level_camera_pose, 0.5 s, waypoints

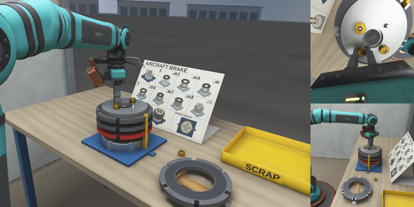R -134 308 859, 0 100 0, 29 0 -96, 23. Camera 482, 1 35 94, 100 -4 0
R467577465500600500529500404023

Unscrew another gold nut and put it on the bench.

R466577465500600500537500407038
